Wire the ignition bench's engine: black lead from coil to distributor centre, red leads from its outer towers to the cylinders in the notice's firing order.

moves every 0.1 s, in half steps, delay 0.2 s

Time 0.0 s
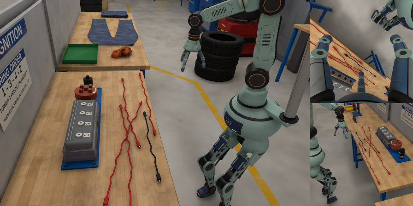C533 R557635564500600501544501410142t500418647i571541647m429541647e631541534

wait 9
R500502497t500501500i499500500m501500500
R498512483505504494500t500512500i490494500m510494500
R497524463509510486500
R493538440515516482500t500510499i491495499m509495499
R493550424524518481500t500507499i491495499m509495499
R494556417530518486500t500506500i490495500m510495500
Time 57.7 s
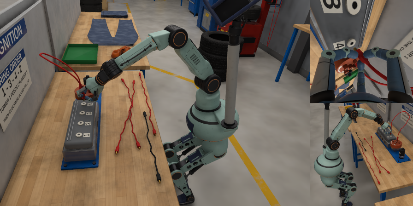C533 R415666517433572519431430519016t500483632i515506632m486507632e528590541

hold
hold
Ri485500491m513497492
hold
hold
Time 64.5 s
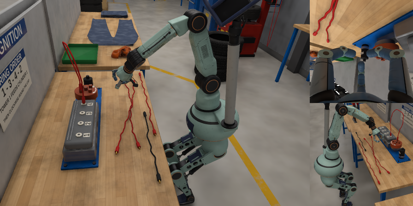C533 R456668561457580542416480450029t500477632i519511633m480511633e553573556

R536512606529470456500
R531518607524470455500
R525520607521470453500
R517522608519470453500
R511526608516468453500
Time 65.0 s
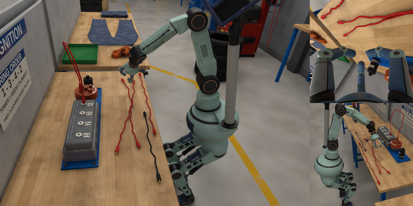C533 R467671590474581553435527428029t500477632i519511633m480511633e554572560

R507530607513470453500
R505532606510470454500
R504542595506474458500
R503550581504480467500
R502562559502488478500
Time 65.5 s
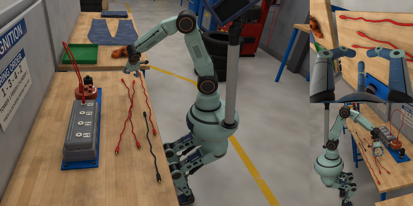C533 R471678619494581559478557421029t500477632i519511633m480511633e542577566

R502568538502494491500
R501564524
R501552514500500500500
R502530507
R500510503
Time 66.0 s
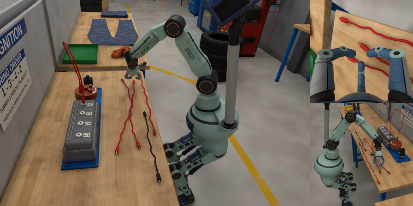C533 R472694634502580560497560420029t500477632i519511633m480511633e530586573

hold
hold
R499512510500496500500
R499526520500494500500
R499534523500494500500
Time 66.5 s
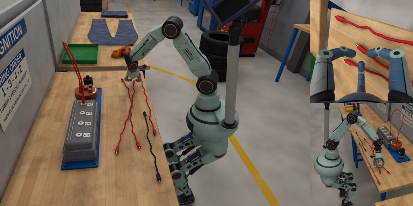C533 R472698635502580560497560420029t500477632i519511633m480511633e528588574

R500536521500494500500
R501532514
R501524508
R500512503
Rm500501500
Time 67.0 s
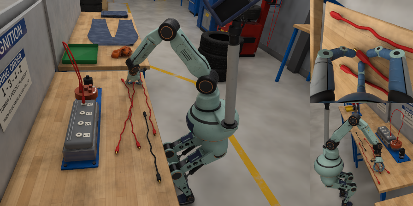C533 R472707640500580560500560420029t500477632i519511633m480511633e524592578

R500504500
Ri501501500
Rt500505500i495498500m504499500
R498508499
R497510500m504499500
R497510500t500499500i495498500m504499500
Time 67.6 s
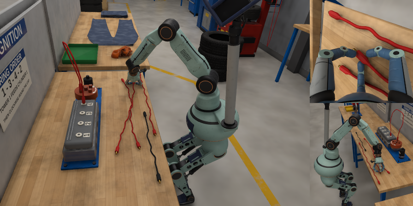C533 R472708640499580560500560420025t500480632i518509633m482509632e523592579

R500510500i495498500m500501500
Rt500501499i497500498m502501499
Rt500504498i496500497m504500498
hold
hold
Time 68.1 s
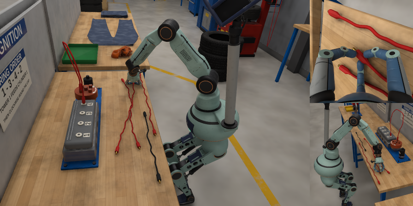C533 R472708640499580560500560420021t500479632i514506632m483507632e523593579

Rt500502501
hold
hold
hold
R500498500
R500486500
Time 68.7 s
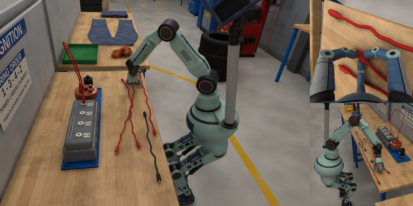C533 R472708640499580560500560420019t500481630i514506632m484507632e523593579

R499474502i496500498m505499497
R500464500i495499498m506498497
R500460500t500501499i495499497m507498496
R500462500i494498496
R500476500t500502499i493498496m507498496
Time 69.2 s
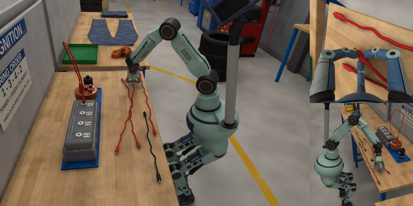C533 R472703640499580560500560420018t500482631i514507632m484507631e525590578

hold
Rt500501500
hold
R500498497t500501500i492498495m509497495
R498484480496508505500t500502499i490497494m510496494
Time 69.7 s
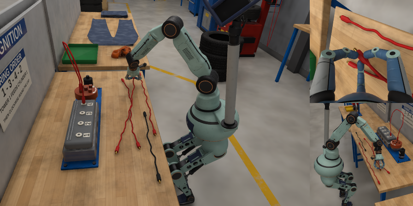C533 R472698640499580560500560420017t500483630i514506632m484507631e528588577

R496466461492516509500m511496494
R496446439486526514500t500502499
R495434425480532517500i489497493
R494428420475532518500m511497493
R494428420469530518500t500501500
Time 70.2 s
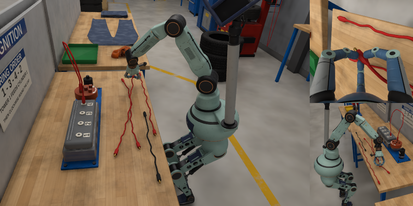C533 R472691632501583556487555418016t500484630i514506632m485506631e532584573

R487430419463526519500i488498493
R477432415461524519500
R463440420458520519500m511498493
R448446422455518520500
R434456429453514518500t500501501
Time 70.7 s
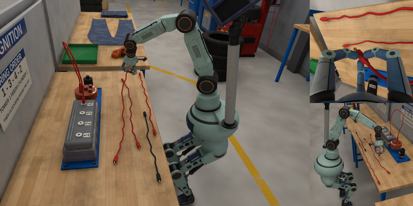C533 R468672609496595530457525414016t500484630i514506632m485507631e545576567

R423466436453510518500
R413476442456508518500t500500501
R406482447458508519500i488498492m512497492
R402490452461508519500
R402494455462506520500
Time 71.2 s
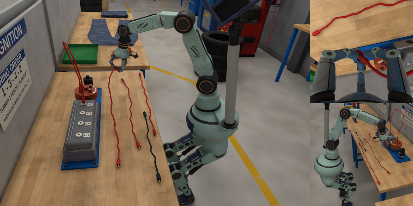C533 R450661589481598491445482418016t500485630i514506632m485507631e541578569

R399496455462504520500
R399494455462504520500i487499492
R407498456465504520500
R412502455469504518500
R425510456478502513500
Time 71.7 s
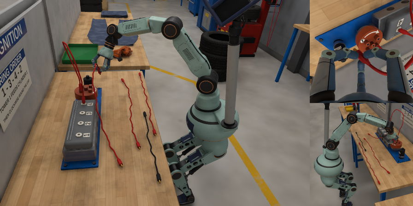C533 R422658575464585461448447433016t500484630i514506632m485508631e526589575

R441518456485502508500
R455522460m511496492
R469520469497500503500
R483512480t500500501
hold
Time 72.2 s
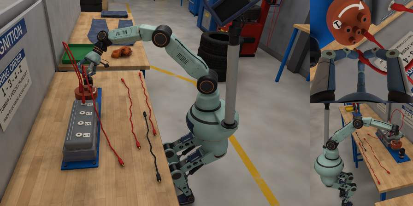C533 R403661563455573448452431445016t500484630i514506632m485508631e514601576

R498500499
R500500500
hold
hold
R503510500497500497500
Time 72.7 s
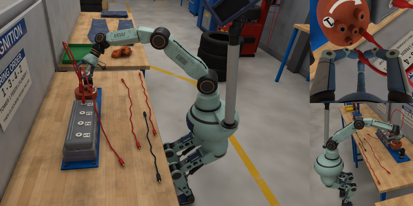C533 R401662560455572447453431445016t500484631i514506632m485508631e512603575

R506518499494500495500i486500491
R506520502492502494500
R506518502494502495500
R503510500495500496500i487500492
hold
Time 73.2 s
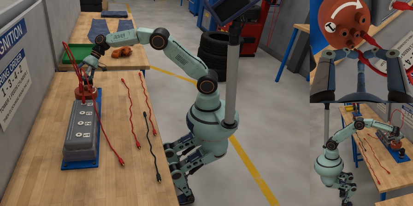C533 R402665560456571445452430447016t500483631i514506632m485508631e512604576

R500500500
hold
hold
R493506499
R487512500
R490510499
